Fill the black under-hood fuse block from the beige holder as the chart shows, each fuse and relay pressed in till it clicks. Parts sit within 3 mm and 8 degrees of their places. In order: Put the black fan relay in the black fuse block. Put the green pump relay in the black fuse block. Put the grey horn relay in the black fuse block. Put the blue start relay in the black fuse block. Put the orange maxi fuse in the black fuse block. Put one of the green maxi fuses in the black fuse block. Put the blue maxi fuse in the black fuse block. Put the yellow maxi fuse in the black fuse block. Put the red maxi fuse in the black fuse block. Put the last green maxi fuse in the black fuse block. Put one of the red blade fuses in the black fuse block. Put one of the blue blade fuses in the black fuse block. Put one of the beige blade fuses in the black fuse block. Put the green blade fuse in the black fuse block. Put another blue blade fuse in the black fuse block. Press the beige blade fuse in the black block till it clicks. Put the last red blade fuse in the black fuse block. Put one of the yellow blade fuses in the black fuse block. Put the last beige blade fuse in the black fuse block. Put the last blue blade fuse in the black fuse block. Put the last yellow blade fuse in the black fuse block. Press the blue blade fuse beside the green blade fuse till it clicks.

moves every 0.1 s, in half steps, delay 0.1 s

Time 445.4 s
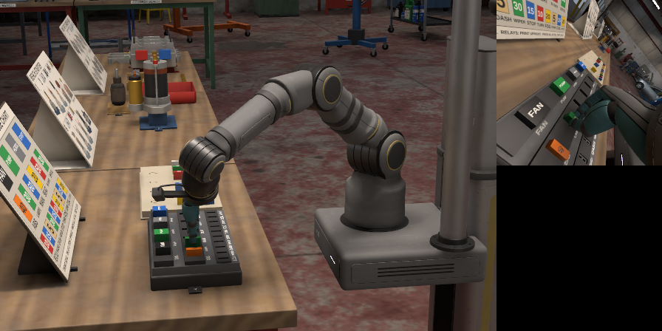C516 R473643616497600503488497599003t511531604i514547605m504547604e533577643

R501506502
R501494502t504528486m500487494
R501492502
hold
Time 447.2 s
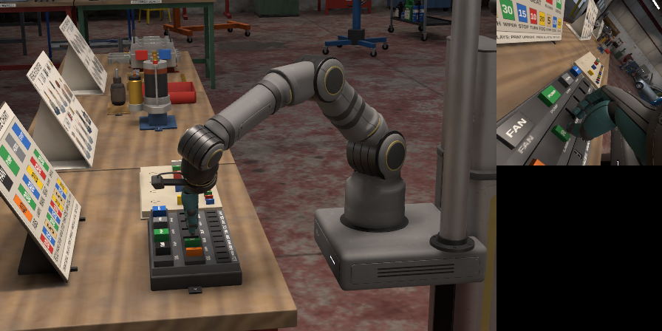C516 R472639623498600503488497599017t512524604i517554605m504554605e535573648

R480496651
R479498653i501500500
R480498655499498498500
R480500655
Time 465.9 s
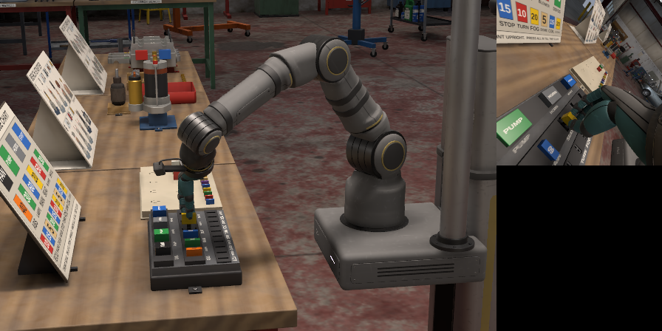C516 R470639639500600500480500598004t512530604i520547605m504546605e538566657

hold
hold
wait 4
R498500501501502497500
R498502501502506495500
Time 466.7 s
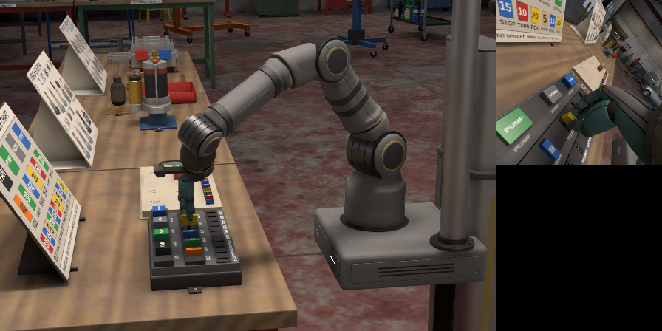C516 R470640639500600500480500598004t512530604i520546605m504546605e538566657

R498506501
R498510501
hold
R499506503
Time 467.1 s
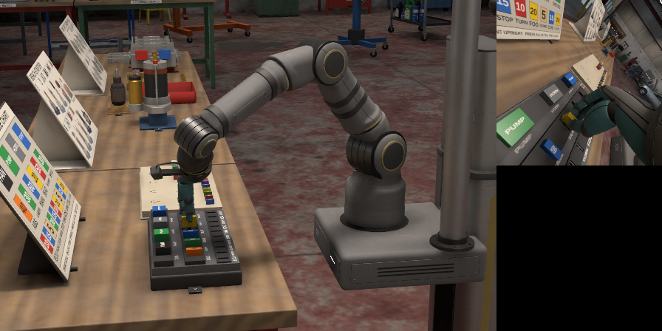C516 R470641639502600501482499598004t512530604i520546605m504546605e536567656

hold
hold
hold
R500504500t502523490i497489496m500488494
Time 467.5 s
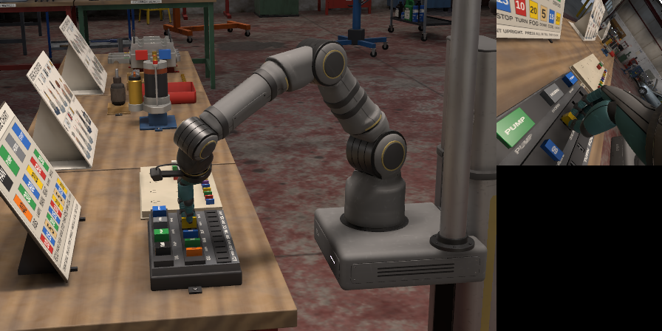C516 R470641639502600501483499598004t512530604i520546605m504546605e536567656

R500508500t503529486i497486494m500485492
R499516498t503530485
R500522500
R500528500
R500530500
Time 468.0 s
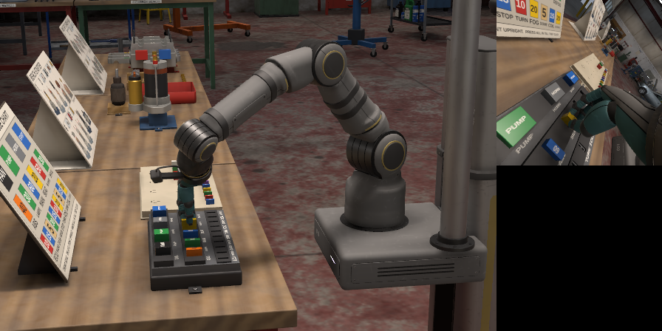C516 R470642639502600501483499598003t512530604i523545605m504545605e536567655

R500528500i494486493
R499522498
R500506500t505530484i494488494m500485491
R498496501
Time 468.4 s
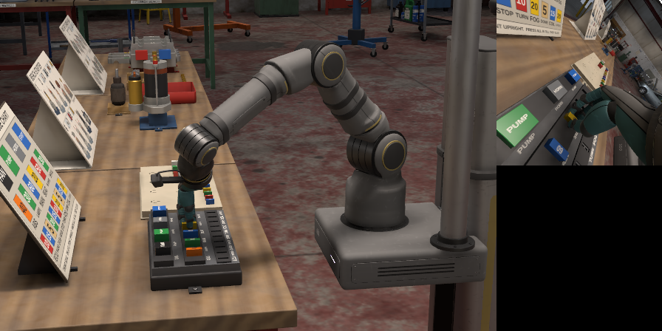C516 R470644639502600501483499599002t512529604i524545604m504544605e535568655

R498494501
R498494501
hold
hold
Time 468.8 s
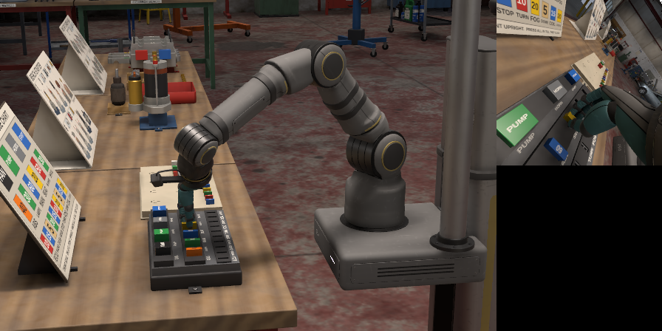C516 R470644639502600501483499598003t513530604i522546605m505545605e535568655

hold
R498498501t502516494i497493497m499492496
Rt500499500i500499500m500499500
Ri500501500m500501500
R498496501t500499500i501501500m500501500
R498492501t500499499i500502499m500502499
R499486503t500498499i500503499m500502499
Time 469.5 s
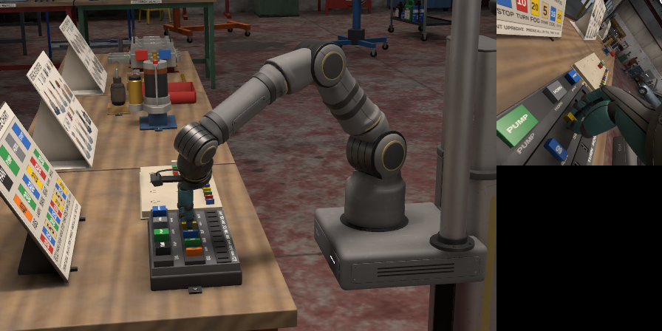C516 R470644639502600501483499598007t512527604i522547605m505547606e535568655

R499478516t500495500i500507500m500508499
R497472533t500496501i499506501m500507500
R491474564t500498501
R488480592i498501501
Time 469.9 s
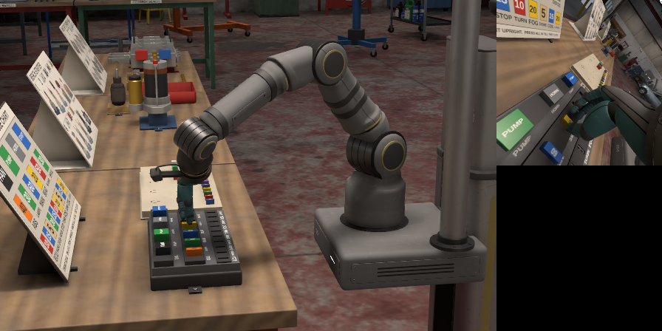C516 R470641640502600501483499598017t512524604i522553605m505553605e536566656

R483488622500502500500t501501500
R482494638
R480496651
R480498655501502502500
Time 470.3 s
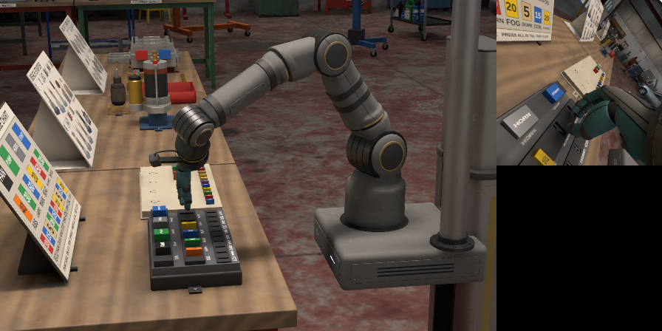C516 R468638656502600501483500599018t513524604i520554606m505555605e539563662

R481498657
R481500657
R481500657500502500500
R480500655498502501500
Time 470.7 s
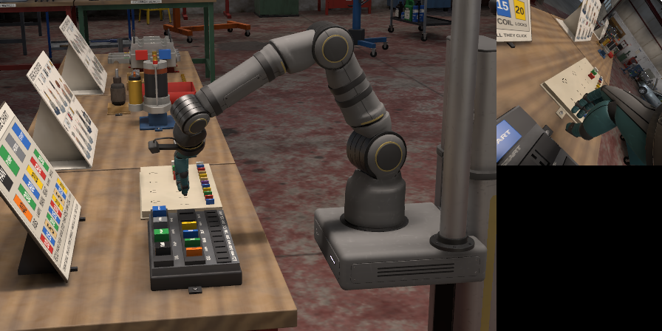C516 R465638679502600501484499599018t513524604i520554606m505555605e541560669

R481500657
R478500656499502503500
R480500655
R480500655501502502500
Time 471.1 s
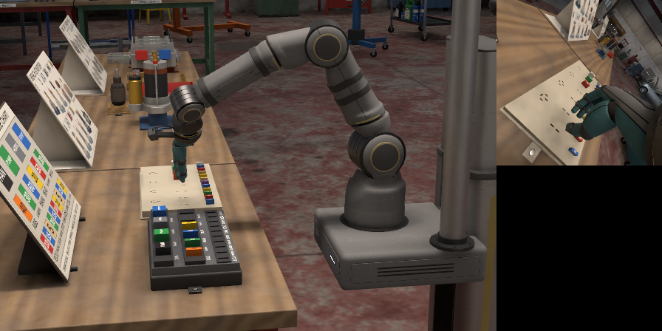C516 R462638703501600500485500599018t513524604i520554606m505555605e540560674

R481498657
R480500655501502502500
R482510650
R481522636
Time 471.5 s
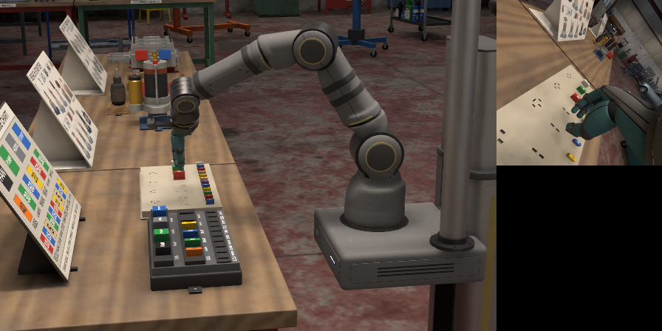C516 R459638726501600500486500599018t513524604i520554606m505555605e535563680

R486540607e462534547
R491552573
R495554539
R498546517
